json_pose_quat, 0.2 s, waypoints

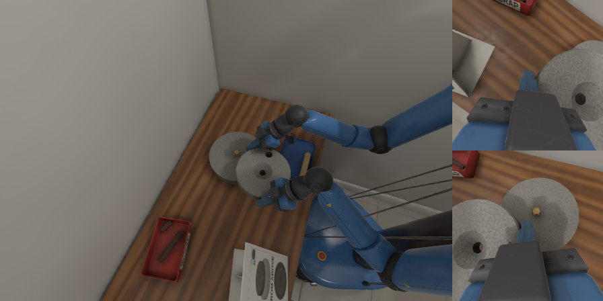R 605 43 128, 52 42 -74, 64 -77 0, 0. L 473 221 126, 53 39 -75, 58 -82 -1, 0. Base. Camera 428 429 861, 31 -39 -87, -86 -51 -8
{"right": {"position": [0.605, 0.043, 0.128], "rotation": [0.120, -0.879, -0.316, -0.337], "gripper": 0.000}, "left": {"position": [0.473, 0.221, 0.126], "rotation": [0.114, -0.892, -0.282, -0.335], "gripper": 0.000}, "base": [0.000, 0.000, 0.000]}

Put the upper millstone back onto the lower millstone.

{"right": {"position": [0.632, 0.041, 0.139], "rotation": [0.127, -0.880, -0.308, -0.337]}, "left": {"position": [0.517, 0.192, 0.138], "rotation": [0.104, -0.887, -0.291, -0.342]}}
